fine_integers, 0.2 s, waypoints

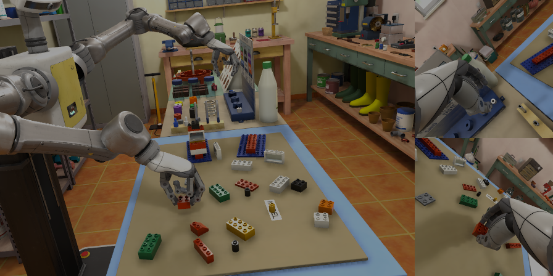R 499 -421 58, 1 0 -100, 100 2 1, 25, tips 16 32 134, 25 73 135, 6 73 135, -11 44 66. L 683 271 228, 0 0 -100, -98 21 0, 44, tips 14 -21 134, 26 -81 135, 7 -81 135, -11 -44 71. Base. Camera 575 -1170 520, 0 93 -37, 99 -4 -9
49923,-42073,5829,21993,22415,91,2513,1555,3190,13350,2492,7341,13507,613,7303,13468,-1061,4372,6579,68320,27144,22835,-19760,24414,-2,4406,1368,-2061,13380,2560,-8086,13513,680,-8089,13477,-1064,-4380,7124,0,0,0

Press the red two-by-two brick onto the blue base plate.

52238,-37975,6417,22196,22232,82,1017,2011,7057,11507,2251,5047,12706,558,5234,12573,-1061,4472,6279,68409,27127,22797,-19767,24426,-14,4388,1338,-1995,13382,2585,-8146,13518,677,-8084,13481,-1067,-4410,7050,-14,-17,-3
